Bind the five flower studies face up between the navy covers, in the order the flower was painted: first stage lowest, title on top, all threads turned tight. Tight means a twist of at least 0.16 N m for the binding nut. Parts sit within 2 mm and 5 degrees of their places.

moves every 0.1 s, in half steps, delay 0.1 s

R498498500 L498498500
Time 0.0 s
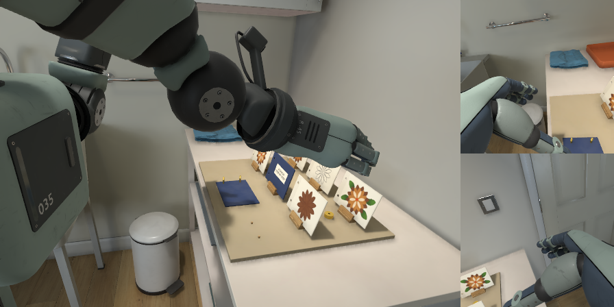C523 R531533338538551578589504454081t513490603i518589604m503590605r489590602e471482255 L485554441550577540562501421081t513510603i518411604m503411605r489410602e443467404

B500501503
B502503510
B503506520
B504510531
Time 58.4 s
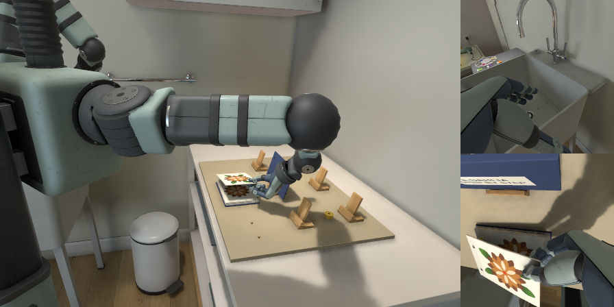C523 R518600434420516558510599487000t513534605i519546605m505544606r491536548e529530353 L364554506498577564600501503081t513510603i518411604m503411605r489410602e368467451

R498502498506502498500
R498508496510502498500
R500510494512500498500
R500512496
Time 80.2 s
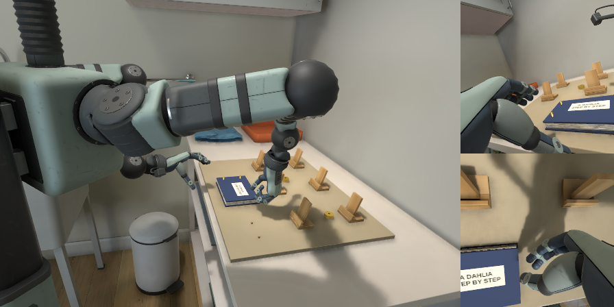C523 R521602426438565544547576456015t512526605i520553606m506553605r492534555e528518359 L478599442574567510460555427081t513508604i518415605m503414605r490413602e421533473

R512478498504480490500t500489500i500510500m500511500 Lt500493500i500505500m500505500r500505500
R518486498506474488500i500508500 Li500505500m500505500r500505500
R520490498508470486500 Lt500496500i500505500m500505500r500505500
R520490496508468486500 Lt500494500i500505500m500505500r500505500
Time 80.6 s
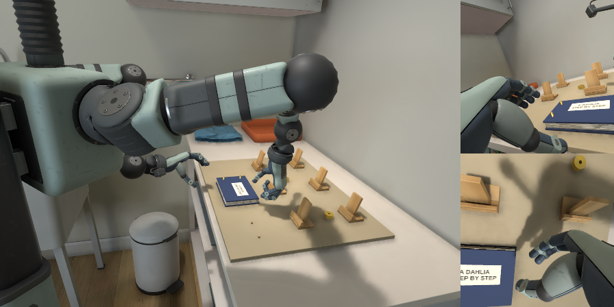C523 R524599425436568536559573467036t512515605i520564606m506564605r492534555e527516359 L478599442574567510460555427068t513501604i518421605m503420605r490419602e421533473

R522490496508468486500 Lt500494500i500505500m500505500r500505500
R520492496508468484500 Lt500495500i500505500m500505500r500505500
R520492498508468484500 Lt500495500i500505500m500505500r500505500
R520492498508468486500e500504492 Lt500495500i500505500m500505500r500505500
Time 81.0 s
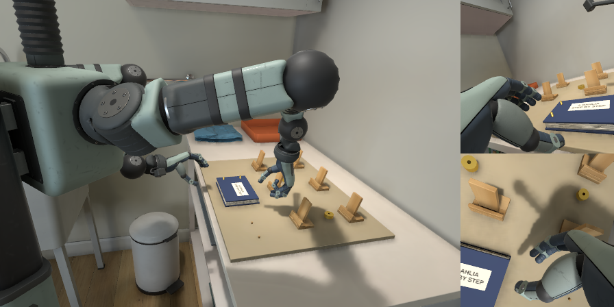C523 R529597424437573525573567488038t512514605i520565606m506565605r492534555e527515357 L478599442574567510460555427056t513495604i518427605m503426605r490426602e421533473

R520492496508468486500e500506490 Lt500495500i500505500m500505500r500505500
R520492496508468484500e500506490 Lt500495500i500505500m500505500r500505500
R520490498508468484500e500504490 Lt500495500i500505500m500505500r500505500
R520490496508468486500e498500490 Li500505500m500505500r500505500
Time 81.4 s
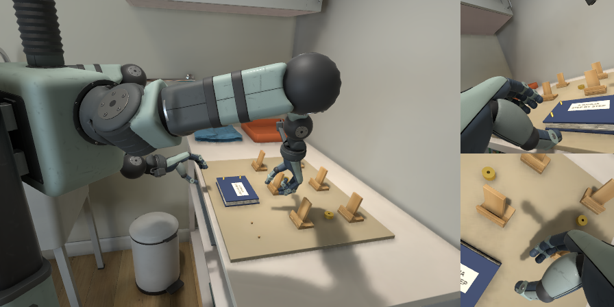C523 R534596423440579514580559510038t512514605i520565606m506565605r492534555e527516355 L478599442574567510460555427044t513489604i517433605m504432605r490432602e421533473

R520490496508468486500e498500490 Lt500496500i500505500m500505500r500505500
R520492496508468484500 Lt500496500i500505500m500505500r500505500
R518492496508468484500 L504496498498500498500t500496500i500505500m500505500r500505500
R518492496508468486500 L514496494492500496500t500496500i500505500m500505500r500505500
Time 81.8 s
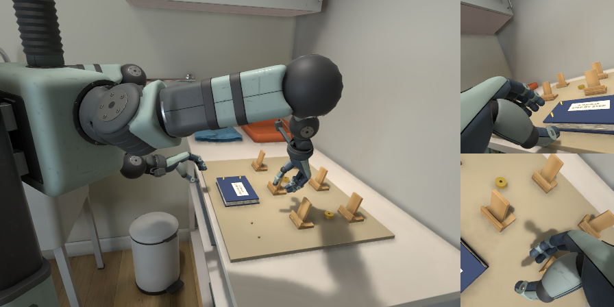C523 R540595422447585505581548533038t512514605i520565606m506565605r492534555e526516352 L478599442574567510460555427033t513484604i517439605m504438605r490438602e421533473

R520492496508466486500 L526494488486500492500t500496500i500505500m500505500r500505500
R520490496508468486500 L538492485480500490500t500496500i500505500m500505500r500505500
R518490496508468486500 L544492481476500488500t500496500i500505500m500505500r500505500
R518492496508468484500 L546492481476500488500t500496500i500505500m500505500r500505500
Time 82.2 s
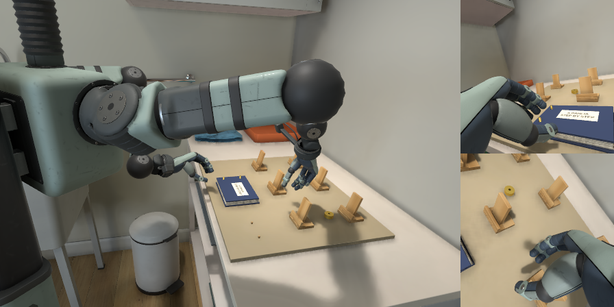C523 R545593422456590499575538555038t512514605i520565606m506565605r492534555e526517348 L485597439577563503463548420023t513480604i517445605m504444605r490444602e421534473

R518492496508468484500 L546490481476500488500t500496500i500505500m500505500r500505500
R518492496508468486500 L546490481476500486500t500495500i500505500m500505500r500505500
R518492496508468486500 L546492481474500486500t500495500i500506500m500505500r500505500
R518492494508466484500 L544494481476500488500t500495500i500506500m500505500r500505500
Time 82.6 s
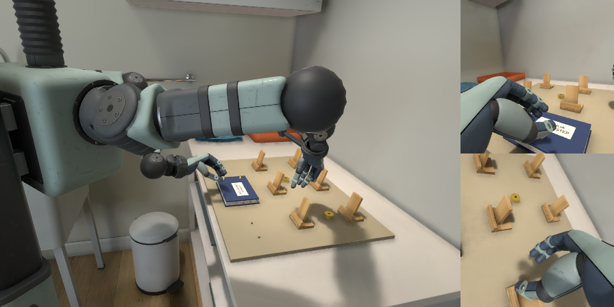C523 R550592421467594495562526574038t512514605i520565606m506565605r492534555e525519345 L496596434583555492467536413012t513475605i517451606m504450605r490450602e422539472

R520492494508468484500 L536498483480500490500t500495500i500506500m500505500r500505500
R520494494508468486500 L528502487484500492500t499495500m500505500r500505500
R524498494508468486500 L520508492488500494500t499495500m500505500r500504500
R528506491508468484500 L512512494494500496500t500495500
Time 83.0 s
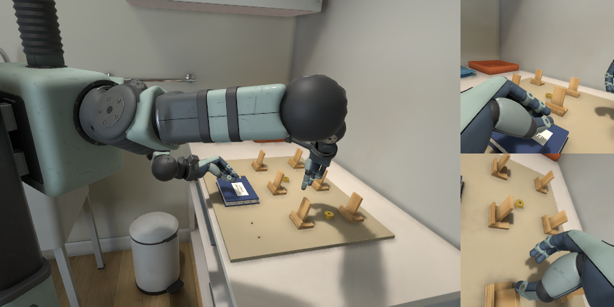C523 R555591420479598494544515588038t512514605i520565606m506565605r492534555e525522342 L505596431586548484470525408000t513469605i517457606m504456606r490456602e423544470

R534514489508468484500 L504510498498500498500t500495500
R540520487508468486500 L498508500t500496499i500503499m500501499
R544528487508468486500 Lt501492497i500505498m500502499
R544536487508470486500 Lt501494498i500504499
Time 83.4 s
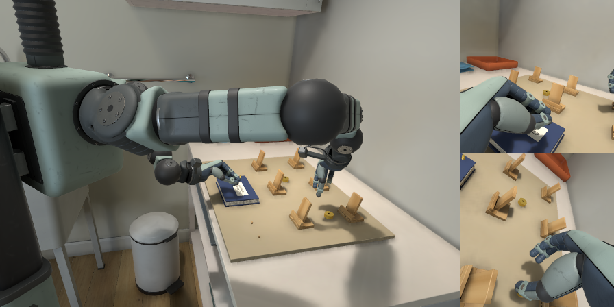C523 R564595418491600496523506597038t512514605i520565606m506565605r492534555e525523342 L506598431587547483470523408000t512466605i518458606m504458605r490458602e425545468

R538538489506476488500 Lt501496499m500501500
R528536491504482490500
R514528494502488494500
R504518496 Li499503499m500501499
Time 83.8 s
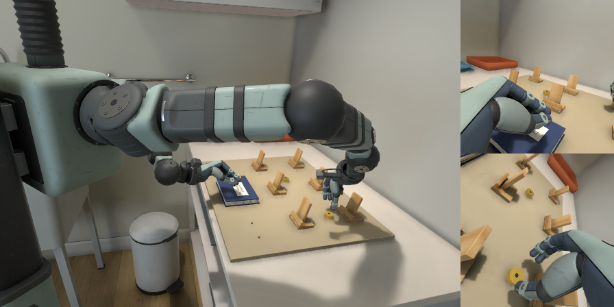C523 R572604416499600499506501600038t512514605i520565606m506565605r492534555e527524347 L506598431587547483470523408000t512465605i518458606m504459605r490458602e425545468

R500506498502500498500
Lt500497499
R496496500
R496498500500500500500
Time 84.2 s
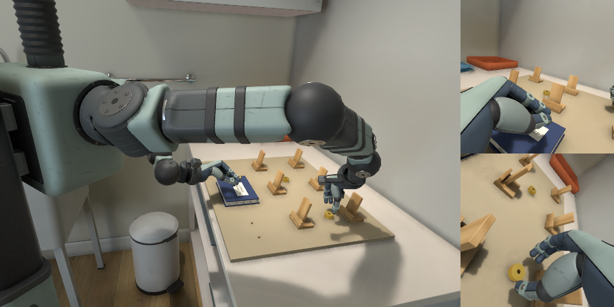C523 R573605416500600500505500600038t512514605i520565606m506565605r492534555e527525348 L506598431587547483470523408000t512466605i517458606m503459605r490458602e425545468

Lt501496499
hold
hold
R496496498
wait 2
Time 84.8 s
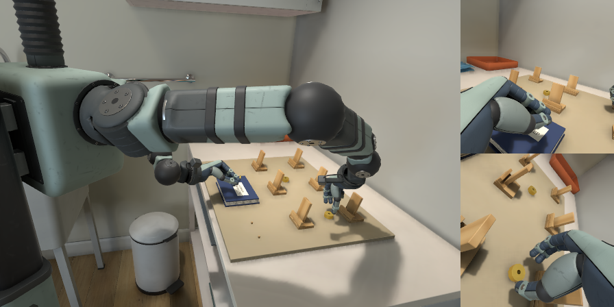C523 R573605416500600500505500600038t512514605i520565606m506565605r492534555e527525348 L506598431587547483470523408000t512466605i517458605m503459605r490458602e425545468

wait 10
Lt501497499i500502499
hold
hold
hold
Lt501496498
hold
hold
hold
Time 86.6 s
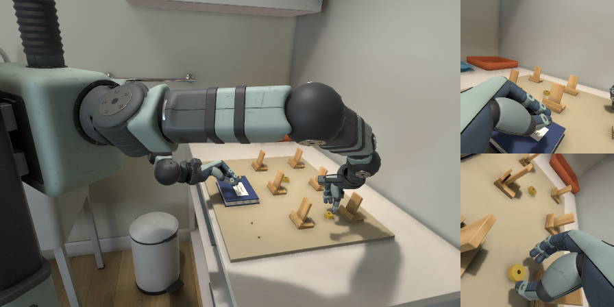C523 R573605416500600500505500600038t512514605i520565606m506565605r492534555e527525348 L506598431587547483470523408000t512467604i517460605m503459605r490458602e425545468

R496502498
R496508498
R496516498
R496520498
R498520500
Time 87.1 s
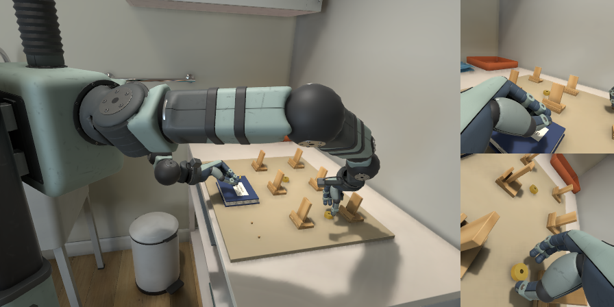C523 R573608416500600500505500600038t512514605i520565606m506565605r492534555e528526349 L506598431587547483470523408000t512467604i517460605m503459605r490458602e425545468

R498518500t501503500i500498500m500499500 Lt500496499i501500500
R496514500t501506500i500494500m500495500
R496506498
R496500498t500505500i500494500m500495500 Li500499500
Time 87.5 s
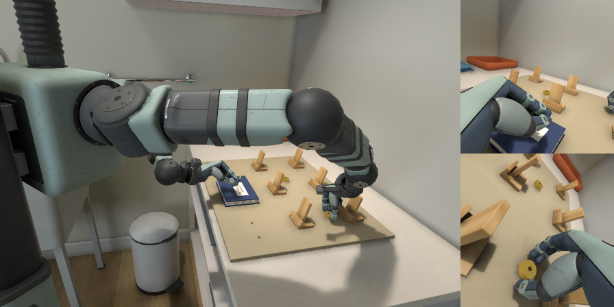C523 R573612416500600500505500600034t513516605i520563606m506563605r492534555e528527350 L506598431587547483470523408000t512467604i518460605m503459605r490458602e425545468

Rt500504500i500494500m500495500
Rt500504500i500494500m500495500
Rt500505500i500494500m500495500
Rt500502500i500498500m500495500
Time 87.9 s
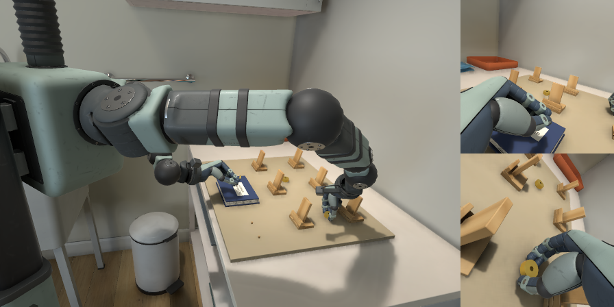C523 R573613416500600500505500600022t513522605i520555606m506557605r492534555e528528350 L506598431587547483470523408000t512467604i518460605m503459605r490458602e425545468

R498498498i500497499m500499500
Rt501508497i500495498m499498498r500500499
Rt501515495i499492497m499495497r500500497
Rt502519494i499491497m499493497
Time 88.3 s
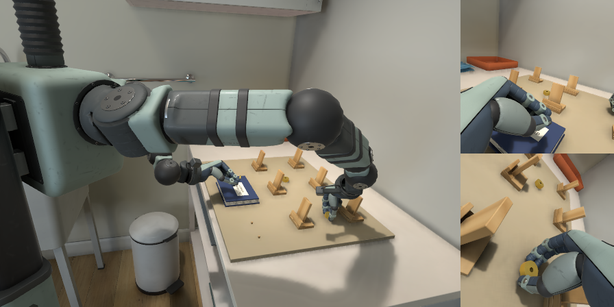C523 R573613416500600500505500600019t513522605i520553605m505555605r492534555e528528350 L506598431587547483470523408000t512467604i518460605m503459605r490458602e425545468

Rt501517495
R496496500r500500498
R496490500m500492497r500500498
R494482500r500500498
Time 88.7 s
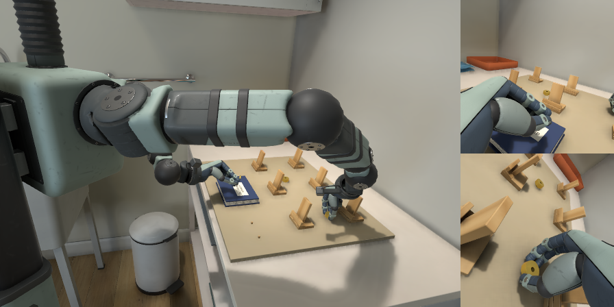C523 R573613416500600500505500600016t512524604i521552605m505555605r492534552e528528350 L506598431587547483470523408000t512467604i518460605m503459605r490458602e425545468

R488472504500494500500
R480466512500488500500t502516495r500500498
R466466525500478500500
R455472533500470500500
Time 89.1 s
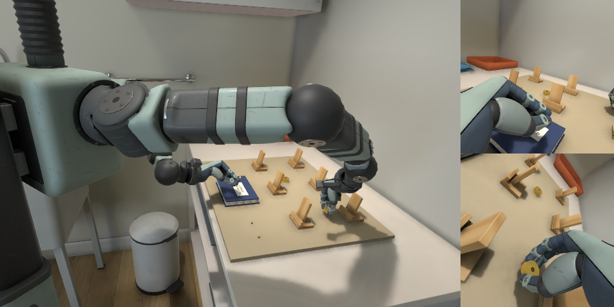C523 R571608417500600500501500600016t512524604i521552605m505555605r492534550e528525350 L506598431587547483470523408000t512467604i518460605m503459605r490458602e425545468

R447476537500466500500r500501498e502486524
R445478539500464500500e503486528
R445480539500464500500e503484534
R445478541500464500500
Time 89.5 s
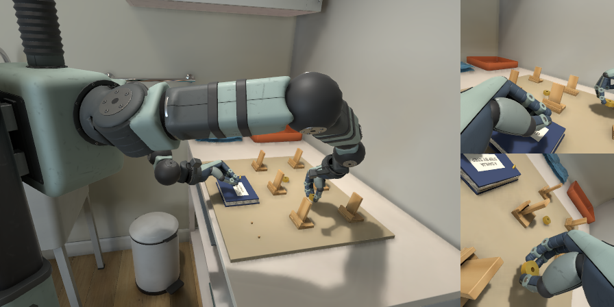C523 R561603425500600500476500597016t512524604i521552605m505555605r492535548e528522354 L506598431587547483470523408000t512467604i518460605m503459605r490458602e425545468

R445478541500464500500t503516495i498492497r499501499
R445480539500464500500
R445484539500464500500
R445486541500464500500
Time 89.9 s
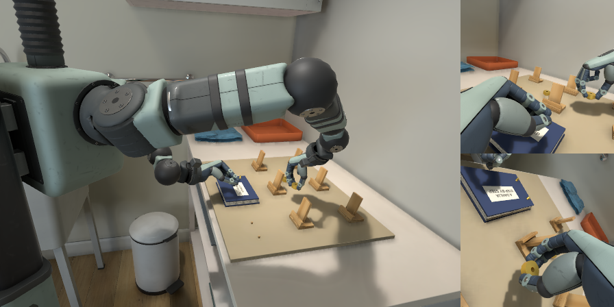C523 R549599434500600500451500587016t513524604i520552605m505554605r491536547e528517362 L506598431587547483470523408000t512467604i518460605m503459605r490458602e425545468

R445488541500464500500
R445492541500464500500
R445496539502464500500
R447500539502464500500
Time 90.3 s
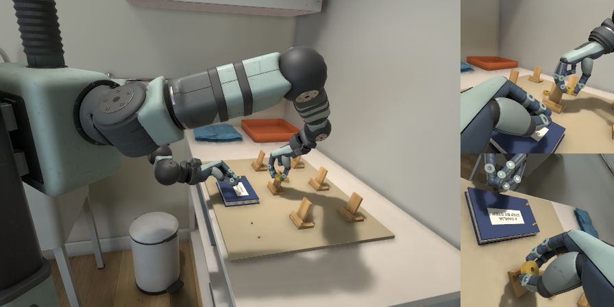C523 R537597443500600500429500570016t513524604i520552605m505554605r491536547e527513373 L506598431587547483470523408000t512467604i518460605m503459605r490458602e425545468

R447504539500464500500
R445504541500464500500
R445504541500464500500
R445504539500464500500
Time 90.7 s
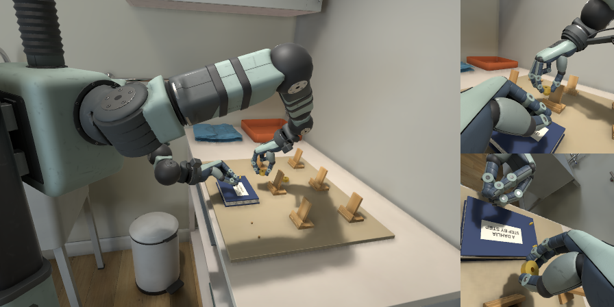C523 R526598451500600500413500548016t513524604i520552605m505554605r491536547e524512386 L506598431587547483470523408000t512467604i518460605m503459605r490458602e425545468

R447506539500464500500
R451506537502466500500
R459510529500474500500
R468514521500480500500t501516495
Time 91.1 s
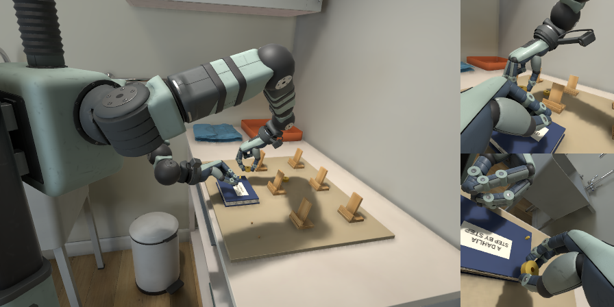C523 R515600460500600500403500523016t513524604i520552605m505554605r491536547e519513399 L506598431587547483470523408000t512467604i518460605m503459605r490458602e425545468

R480512512500488500500
R490508506
hold
R496500498502500498500
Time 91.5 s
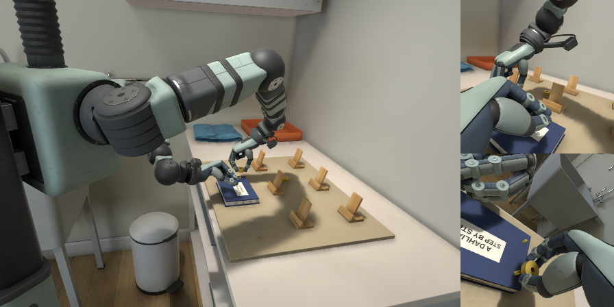C523 R511603463499600500401499514016t513524604i520552605m505554605r491536547e516516405 L506598431587547483470523408000t512467604i518460605m503459605r490458602e425545468

hold
R498498498500500500500
hold
hold
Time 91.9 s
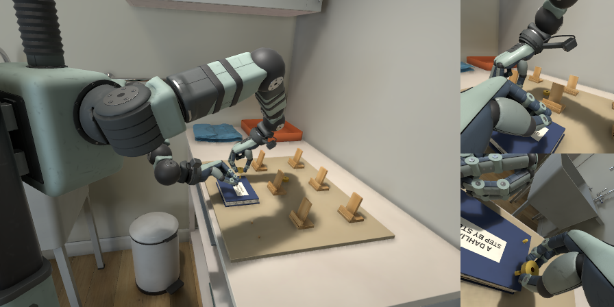C523 R510603463500600500401500513016t513524604i520552605m505554605r491536547e516515405 L506598431587547483470523408000t512467604i518460605m503459605r490458602e425545468

R498500498
R498502498
R498506496 L498502498
R498510496 L498508498
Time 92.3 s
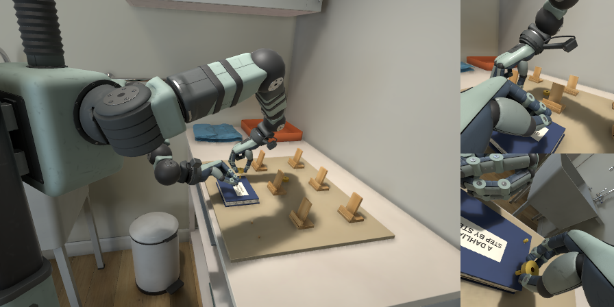C523 R511603463500600500401500514016t513524604i520552605m505554605r491536547e516516405 L506598431587547483470523408000t512467604i518460605m503459605r490458602e425545468

R498512496 L498516498
R498510498 L498522500
R496508500 L498526500
R496506500 L498526500
